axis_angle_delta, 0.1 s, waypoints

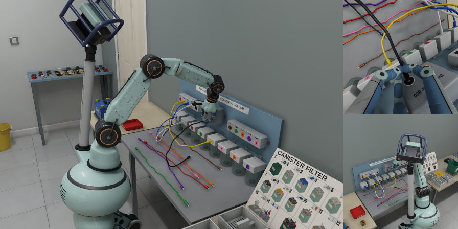R 518 -24 233, 4 36 -93, 82 52 24, 0, tips 0 -1 146, 9 7 144, -7 -3 146. Base. Camera -397 -1257 871, 46 81 -37, 87 -49 0

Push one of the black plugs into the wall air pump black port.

position: 0.3 -0.1 0.0; rotation: -0.05 -1.00 -0.03 3.4; gripper: 6.2; thumb: 0.0 3.9 -3.8; index: -4.0 -2.5 -4.8; middle: 4.6 -1.9 -5.9
base: 0.0 0.0 0.0
